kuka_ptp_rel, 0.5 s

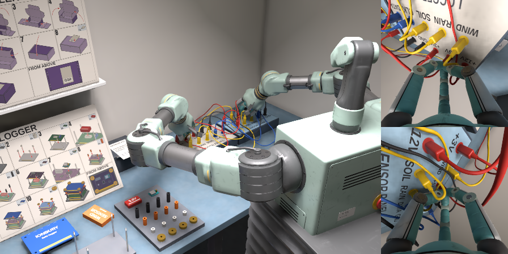R joints 87 29 -102 65 82 -48 50, 762 -200 82, 64 14 -75, 74 15 66, 0, tips 0 -3 145, 7 5 147, -8 6 147. L joints 78 29 -82 76 88 -59 27, 696 92 82, 49 -40 -77, -61 48 -63, 0, tips 0 3 145, 7 -5 147, -8 -6 147. Torso joints 369. Base. Camera -603 701 910, 78 -38 -49, -44 -90 0

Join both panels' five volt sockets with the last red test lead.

R: PTP_REL {A1 -1.22, A2 -0.75, A3 0.16, A4 -1.87, A5 0.10, A6 1.02, A7 -1.40}
R: SET_index({index_x 1.2, index_y 0.4, index_z 0.1})
R: SET_middle({middle_x -0.8, middle_y 0.7, middle_z 1.3})
L: PTP_REL {A1 -0.90, A2 -0.63, A3 0.12, A4 -1.70, A5 0.04, A6 0.80, A7 -1.55}
